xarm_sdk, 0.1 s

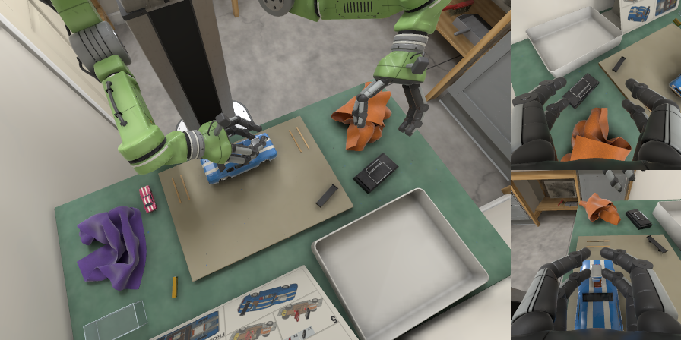R 448 61 111, 0 86 -51, 100 0 0, 13, tips 18 -15 147, 18 15 146, -18 15 147, -18 -15 147. L 555 331 149, 61 -43 -67, -57 -82 0, 86, tips 18 51 146, 18 -51 146, -18 -51 146, -18 51 146. Base. Camera 709 -37 643, -33 11 -94, 40 91 -3
right.set_servo_cartesian([447.7, 61.5, 110.6, 179.6, -59.2, 90.3])
right.set_gripper_position(89)
right.move_thumb(18.4, -14.6, 146.8)
right.move_index(18.4, 14.6, 146.1)
right.move_middle(-18.4, 15.4, 146.6)
right.move_ring(-18.4, -15.3, 146.5)
left.set_servo_cartesian([554.8, 330.8, 148.9, 179.9, -48.0, -34.8])
left.set_gripper_position(581)
left.move_thumb(18.5, 50.9, 146.3)
left.move_index(18.4, -51.3, 146.3)
left.move_middle(-18.4, -51.3, 146.3)
left.move_ring(-18.4, 50.9, 146.4)
base.move(0.0, 0.0, 0.0)

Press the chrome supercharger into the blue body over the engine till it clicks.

right.set_servo_cartesian([448.8, 61.3, 110.3, 179.6, -59.2, 90.2])
right.set_gripper_position(93)
right.move_thumb(18.4, -14.2, 146.1)
right.move_index(18.4, 14.8, 146.2)
right.move_middle(-18.4, 5.4, 143.6)
right.move_ring(-18.4, -6.3, 143.5)
left.set_servo_cartesian([554.6, 330.8, 149.0, 179.8, -48.0, -34.8])
left.set_gripper_position(580)
left.move_thumb(18.5, 50.9, 146.2)
left.move_index(18.4, -50.9, 146.3)
left.move_middle(-18.4, -51.4, 146.2)
left.move_ring(-18.4, 50.5, 146.4)
base.move(0.0, -0.1, 0.0)
